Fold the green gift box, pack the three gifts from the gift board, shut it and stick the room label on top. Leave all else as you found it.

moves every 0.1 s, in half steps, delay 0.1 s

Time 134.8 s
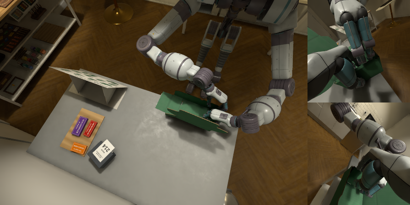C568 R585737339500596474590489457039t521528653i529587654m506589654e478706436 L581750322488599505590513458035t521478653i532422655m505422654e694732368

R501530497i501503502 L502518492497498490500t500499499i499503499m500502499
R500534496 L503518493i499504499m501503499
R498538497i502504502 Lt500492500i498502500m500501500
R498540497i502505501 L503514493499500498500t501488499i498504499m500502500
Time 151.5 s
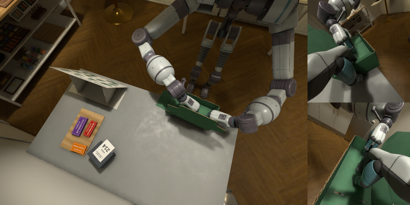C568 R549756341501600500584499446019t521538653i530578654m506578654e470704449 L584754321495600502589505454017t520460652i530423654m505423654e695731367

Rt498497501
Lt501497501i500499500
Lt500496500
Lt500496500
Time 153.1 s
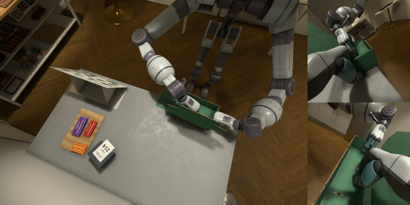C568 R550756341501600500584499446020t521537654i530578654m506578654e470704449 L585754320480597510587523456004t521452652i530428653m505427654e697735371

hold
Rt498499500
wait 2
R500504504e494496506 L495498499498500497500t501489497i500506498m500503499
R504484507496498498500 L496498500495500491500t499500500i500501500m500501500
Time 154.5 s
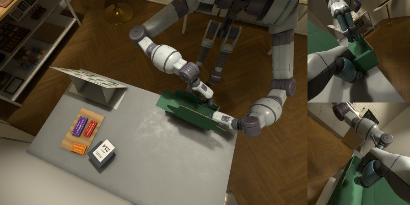C568 R568732346497598478588492453019t521538653i530578654m506578654e468698447 L585754320488599506588514455003t521451652i530427654m506427654e696732369

R579494469e541516436 L500502500499500498500
R576508467497498499500 L498502501497500495500
R560516471 L498502501497500495500
R542514477 L498504501497500495500
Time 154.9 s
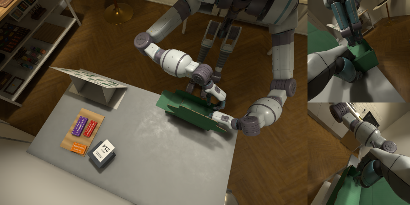C568 R584732340497597475589491455019t521538653i530578654m506578654e477702434 L585754320491599505589511455003t521451652i530427654m506427654e696732368

R521508488
R507502496
hold
hold
R502512499
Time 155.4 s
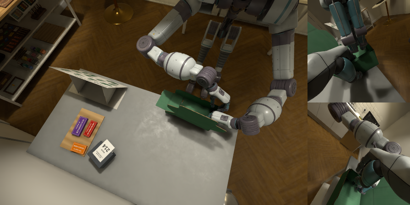C568 R586733338497597475589491455019t521538653i530578654m506578654e479703432 L585754320492600504589509455003t521451652i530427654m506427654e696732368

R502520496
R502526496
R502524499
R500526500
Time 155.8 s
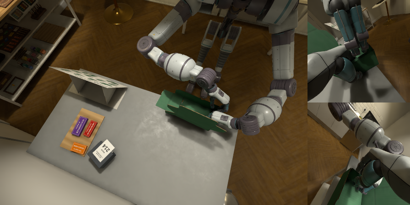C568 R587737337497597475589491455020t521538653i530578654m506578654e480705432 L585754320492600504589509455003t521451652i530427654m506427654e696732368

R498530501
R497534499
R497542499i501500501
R496542500
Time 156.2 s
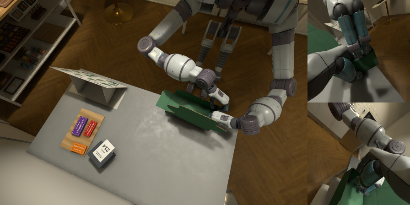C568 R588738337499596474588488455019t521538653i529577653m506578654e480707433 L585754320492600504589509455003t521451652i530427654m506427654e696732368

hold
R495542499
Ri502502502
hold
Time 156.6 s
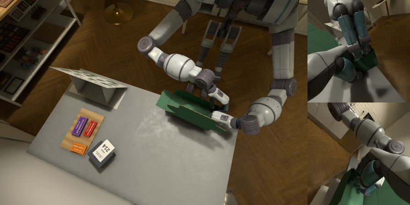C568 R588738337500596473588487455019t521538653i529576653m506578654e480707434 L585754320492600504589509455003t521451652i530427654m506427654e696732368

Ri502503503
R493540500i502504503
R493530500
R493518500
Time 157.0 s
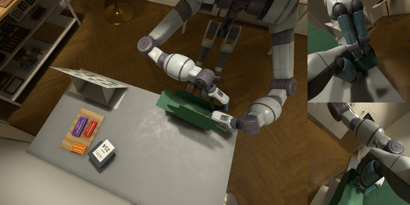C568 R587738338500596473588487455019t521538653i530577655m506578654e479707434 L585754320492600504589509455003t521451652i530427654m506427654e696732368

R495506499i502504501
R496496500
R492498502i501502500
R490502503
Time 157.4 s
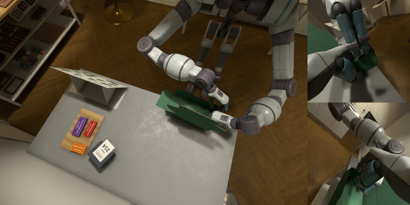C568 R586737338498597475589490455022t521538653i531582656m506578654e479706433 L585754320492600504589509455003t521451652i530427654m506427654e696732368

R492512502i500498499
R496522500i499495499e499500505
R497530499i499494498
R496538500i499493498
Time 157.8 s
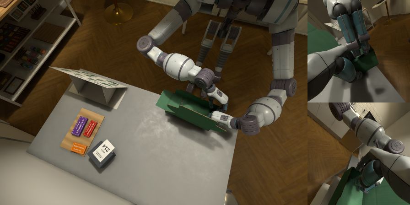C568 R586738338499597474589489455022t521538653i531583656m506578654e479705434 L585754320492600504589509455003t521451652i530427654m506427654e696731368

R493548500i499493498
R493554500i500492499
R490554499
Ri501492500
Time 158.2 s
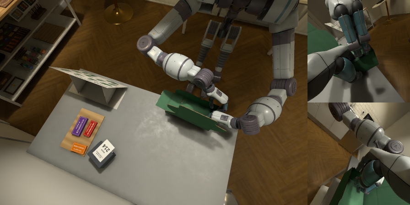C568 R586738338501596472588486455021t521538653i529582654m506578654e478707436 L585754320492600504589509455003t521451652i530427654m506427654e696731368

Ri501491500
Ri501490499
Ri501490499
Ri501490498
R489552497i501489498
R492534498
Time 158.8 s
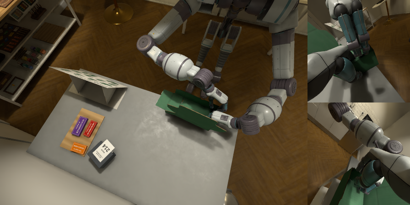C568 R587738338502596472588485455021t521538653i529581655m506578654e478707436 L585754320492600504589509455003t521451652i530427654m506427654e696732368

R492514498i501488498
R493496497
R493480500i501486497
R492478502
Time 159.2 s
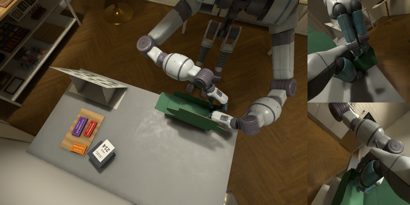C568 R585736338499597475588489455016t521538653i530572654m506578654e478705434 L585754320492600504589509455003t523450652i530426654m506428654e696732368

R493488504i500500499 Lt501478491m500506498
R495506503i499508501
R497514499i499509502
R499518498
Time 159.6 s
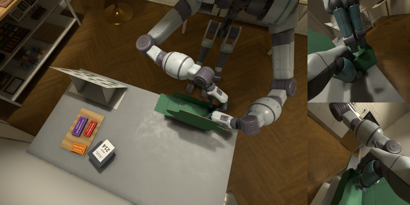C568 R584736339497597475589491455018t521538653i530575654m506578654e478704435 L585754320492600504589509455003t522450652i530426654m505428654e696732368

R500518500
R501524502i500501500
R502530499
R502536499i500504501
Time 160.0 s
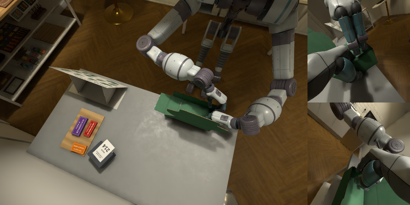C568 R584739339497597475589491455018t521538653i530575654m506578654e478706436 L585754320492600504589509455003t522451652i530427654m505427654e696731368

R502536499i500505501
R500528500
Ri501504501m500502501
hold
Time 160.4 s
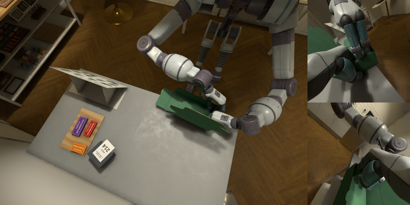C568 R584742339498596473589489455019t521538653i529578654m506578654e478708437 L585754320492600504589509455003t521451652i530428653m505427654e696731368

Rm500502502
hold
hold
R497506499e498490489
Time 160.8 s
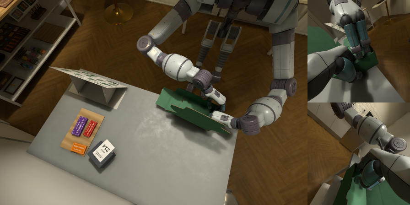C568 R584742339499596473589488455020t521538653i530579655m505579655e478708437 L585754320492600504589509455003t521451652i530428653m505427654e696731368

R497492499m501500501e497482488 Le501496495
R497480499i500501500 Lt501476490i500513495
R500470500
R506474499m500500499
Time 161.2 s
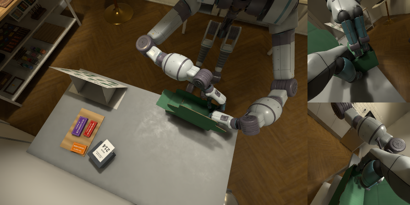C568 R584738339497597475589490455021t521538653i530580655m506579655e477705436 L585754320492600504589509455003t521451652i530428653m505427654e697731368

R510480497i500499500
R509492495i500498500
hold
hold
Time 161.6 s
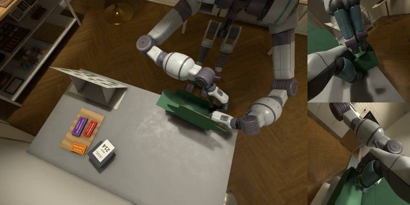C568 R585736338497597475589491455020t521538653i530578655m506579654e478704433 L585754320492600504589509455003t521451652i530428653m505427654e696731368

R498500501
hold
hold
R503504498
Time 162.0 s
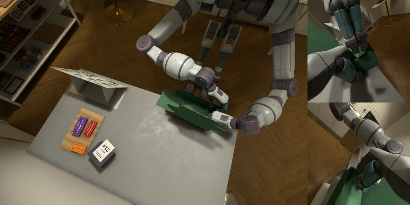C568 R585735338497597475589491455020t521538653i530578655m506579654e478704433 L585754320492600504589509455003t521451652i530428653m505427654e696731368

R505506497
R505514497
R502520499
R498526501
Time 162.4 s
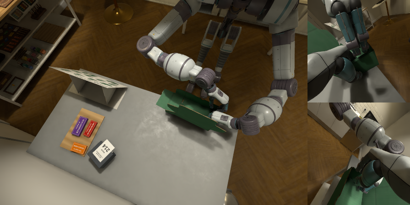C568 R586738338497597475589491455019t521538653i530576654m506579654e479705433 L585754320492600504589509455003t521451652i530428653m505427654e696731368

R497530499
R499534498i500504501
R499534498i500505501
R499526498
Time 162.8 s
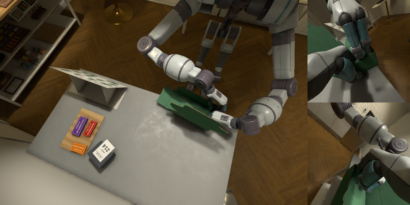C568 R586742338498597474589490455019t521538653i530578655m506576653e479707435 L585754320492600504589509455004t521452652i530428653m505427654e697731368

Ri500503500
Rm500502502
hold
Ri500501500
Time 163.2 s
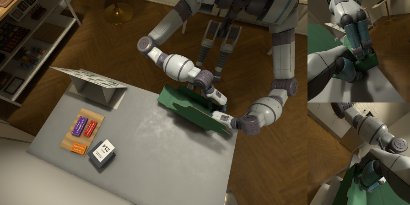C568 R586742338499596473589489455020t521538653i530580654m506578654e479708436 L585754320492600504589509455004t520452652i530428653m505427654e697731368

hold
R497516499
R497506499i500500501m500502502
R496494500
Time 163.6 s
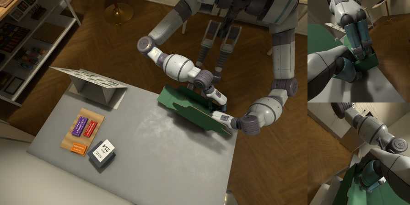C568 R586742338498596473589489455020t521538653i530580655m506578654e479708436 L585754320492600504589509455004t520452652i530428653m505427654e697731368

R497484499
R499474498i500499500
R498470501i500499499
R498470501m500499499 Lt502482493i499509497m501506497
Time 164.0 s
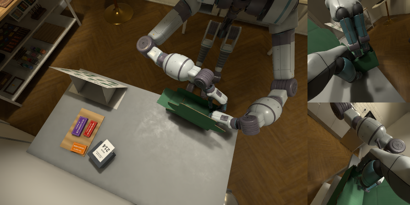C568 R585737339497597475589491455020t521538653i530578655m506580656e478705434 L585754320492600504589509455003t520451652i530428653m505426655e697731368

R497482499 Lt501494498i500503499m500503499
Rm500499499 Lt500501500i500500499m500501500
Lt500501500i501500500m499500500
Lt500501500i500499500m500499500
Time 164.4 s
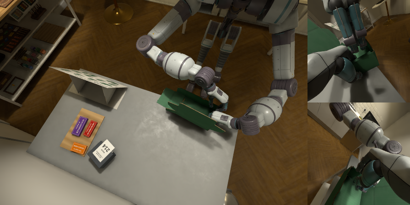C568 R585735339497597475589491455020t521538653i530578654m506578655e478704434 L585754320492600504589509455007t520453652i530426653m505425655e696731368

R500500500 L502500499505502509500
R502500499 L505498497511504519500
R507502496 L507498496512504523500
R510502494 L507496496512504523500m500501499
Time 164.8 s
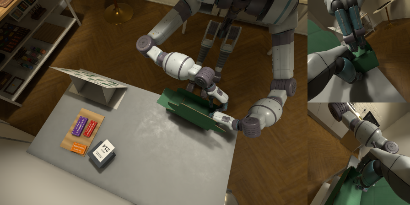C568 R585735338497597475589491455020t521538653i530578654m506578655e478704433 L585754320481598510586521454009t520454652i530425654m505424655e697733370

R510502497 L507498496514504524500
L505498497513502522500i500502499
L503500498508502514500
L500500500
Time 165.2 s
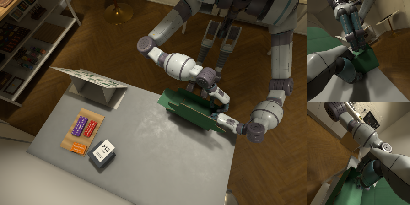C568 R586735338497597475589491455020t521538653i530578654m506578655e479704432 L586753320468593519581537454010t520455653i530425653m505424654e697737373

Lt501498499
Lt502498499i499499500m501502499
Lt503488496i499505498m501505498
Lt503479493i499511497m501508497
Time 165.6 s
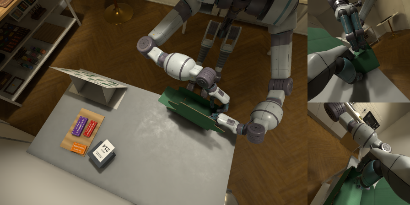C568 R586735338497597475589491455020t521538653i530578654m506578655e479704432 L586753320468593519581537454009t521454652i530425653m506425654e697737373

Lt503477492i500513496m500508497
hold
Li500513495m500507497
Lt502478491m501508497
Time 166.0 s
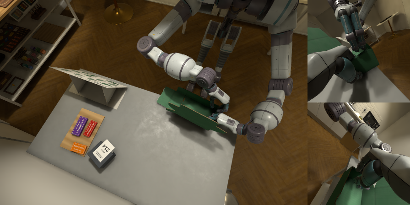C568 R586735338497597475589491455020t521538653i530578654m506578655e479704432 L586753320468593519581537454005t521452652i530427653m505426654e697737373

hold
hold
L498500501495500491500
L495502503490500483500
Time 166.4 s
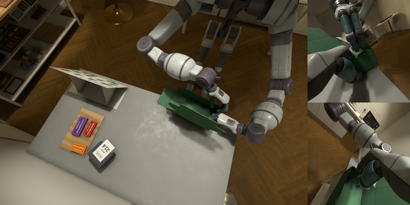C568 R586735338497597475589491455020t521538653i530578654m506578655e479705432 L586753320470594518582534454005t521452652i530427653m506426654e697736372

L493502504488500479500
L493504504488500479500
L495502503488500479500
L495502503488502479500
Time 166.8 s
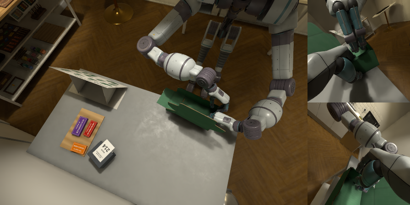C568 R586735338497597475589491455020t521538653i530578654m506578655e479704432 L585754320485599508586517451004t521452652i530428652m506427653e696732369

hold
L500504500497500495500
hold
hold
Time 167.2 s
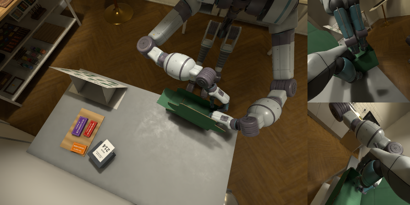C568 R586735338497597475589491455020t521538653i530578654m506578655e479704432 L585754320491599505586510450004t521452652i530428652m506428653e695731367

R502502496
R506506494
R506512494
R503516498e500500500
